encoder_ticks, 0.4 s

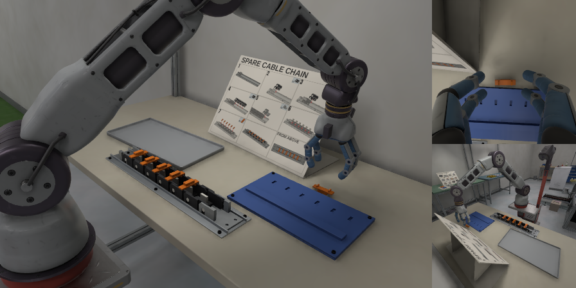R joints 20 43 81 5 50 63, 938 -213 916, 12 2 -99, 7 -100 -1, 65, tips 18 -41 147, 18 40 147, -18 40 147, -18 -41 147. Torso joints 378. Base. Camera 154 -574 1341, 64 64 -42, 71 -70 3
2271,2535,2971,2101,2616,2769,65,18,-41,147,18,40,147,-18,40,147,-18,-41,147,378,0,0,2048

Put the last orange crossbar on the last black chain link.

2269,2566,2984,2093,2570,2778,66,18,-40,147,18,40,147,-18,40,147,-18,-41,147,378,0,0,2048
